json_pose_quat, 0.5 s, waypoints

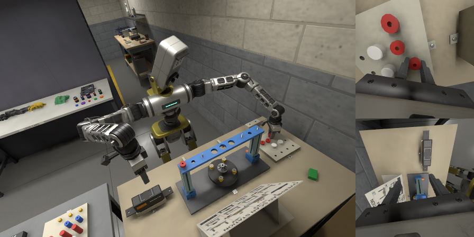R 478 -282 1152, 0 -1 -100, -98 -18 0, 72. L 379 572 799, 0 0 -100, -87 49 0, 28. Base. Camera 907 -229 1685, -75 24 -61, 41 90 -16
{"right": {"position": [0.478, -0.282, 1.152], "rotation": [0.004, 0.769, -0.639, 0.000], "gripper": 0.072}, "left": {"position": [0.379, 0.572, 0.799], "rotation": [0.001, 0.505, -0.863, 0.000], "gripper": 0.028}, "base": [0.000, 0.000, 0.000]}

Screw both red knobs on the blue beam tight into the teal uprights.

{"right": {"position": [0.472, -0.240, 1.143], "rotation": [0.003, 0.877, -0.480, 0.001], "gripper": 0.040}, "left": {"position": [0.388, 0.543, 0.867], "rotation": [-0.001, 0.559, -0.829, 0.000], "gripper": 0.015}}
